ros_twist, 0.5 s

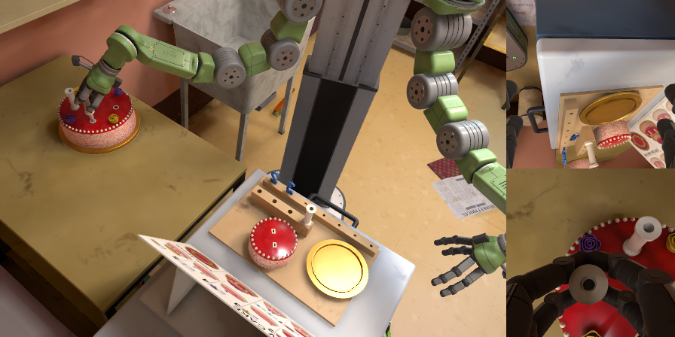R 389 -739 163, 22 -56 -80, -93 -37 0, 0, tips 18 -8 146, 18 5 146, -18 15 146, -18 -16 146. L 577 345 114, 10 -58 -81, 95 -19 25, 126, tips 19 74 146, 18 -74 146, -18 -74 146, -18 74 146. Base. Camera 1152 -87 990, -63 -9 -77, -26 96 10

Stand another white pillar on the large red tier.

right_twist: {linear: {x: -0.001, y: 0.002, z: -0.092}, angular: {x: 0.00, y: 0.00, z: 0.00}}
right_gripper: {position: 0.000}
right_thumb: {thumb_x: 0.000, thumb_y: 0.008, thumb_z: -0.005}
right_index: {index_x: 0.000, index_y: -0.011, index_z: -0.007}
right_middle: {middle_x: 0.000, middle_y: -0.013, middle_z: -0.007}
right_ring: {ring_x: 0.000, ring_y: 0.012, ring_z: -0.006}
left_twist: {linear: {x: 0.000, y: 0.002, z: 0.000}, angular: {x: 0.00, y: 0.00, z: 0.00}}
left_gripper: {position: 0.126}
left_thumb: {thumb_x: 0.000, thumb_y: 0.000, thumb_z: 0.000}
left_index: {index_x: 0.000, index_y: 0.000, index_z: 0.000}
left_middle: {middle_x: 0.000, middle_y: 0.000, middle_z: 0.000}
left_ring: {ring_x: 0.000, ring_y: 0.000, ring_z: 0.000}
cmd_vel: {linear: {x: 0.000, y: 0.000}, angular: {z: 0.000}}
